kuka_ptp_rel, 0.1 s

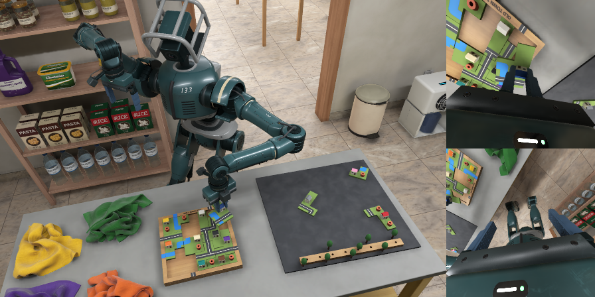R joints 148 17 -107 86 -35 98 -115, 350 -42 405, 0 0 -100, 0 -100 0, 110. L joints 79 74 -74 110 -91 95 -80, 408 364 103, 0 -1 -100, -90 43 -1, 21. Torso joints 364. Base. Camera 1008 798 1090, -60 -40 -69, -49 87 -8

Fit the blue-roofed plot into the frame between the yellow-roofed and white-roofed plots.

R: PTP_REL {A1 0.25, A2 -0.32, A3 0.19, A4 -1.20, A5 0.25, A6 0.95, A7 -0.33}
L: PTP_REL {A1 4.34, A2 -2.63, A3 -3.86, A4 -1.48, A5 1.05, A6 0.16, A7 -2.66}
L: GRIP(0.2)
SET_torso({t1 -6.0})
